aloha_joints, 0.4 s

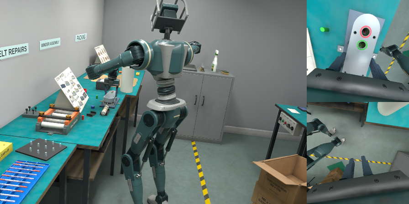R joints 112 76 -110 129 -85 88 -8, 339 -299 245, 0 0 -100, 87 -50 0, 22. L joints 58 27 -78 97 -118 90 17, 428 86 64, 0 1 -100, -76 -65 0, 69. Torso joints 456. Base. Camera -1048 1338 644, 61 -73 -30, -74 -67 12
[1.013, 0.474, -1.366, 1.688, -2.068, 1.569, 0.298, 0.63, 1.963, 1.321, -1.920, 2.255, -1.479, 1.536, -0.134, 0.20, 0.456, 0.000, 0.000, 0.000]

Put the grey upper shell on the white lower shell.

[0.999, 0.470, -1.375, 1.670, -2.082, 1.549, 0.290, 0.55, 1.963, 1.321, -1.921, 2.255, -1.479, 1.536, -0.134, 0.20, 0.456, 0.000, 0.000, 0.000]
